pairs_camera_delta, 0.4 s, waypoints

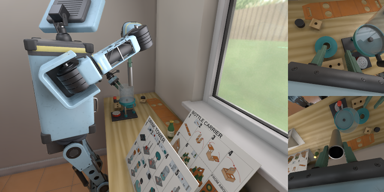R -97 -217 1021, 2 92 40, -13 -39 91, 38. L -202 -65 1308, 64 74 20, -16 39 -91, 51. Base. Camera 641, -1 -92 -40

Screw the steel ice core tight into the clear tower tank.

R: position x=-29 y=-5 z=+62 rotation rx=-0.1 ry=-6.3 rz=-2.9 grip=-10 | L: position x=+0 y=+0 z=+0
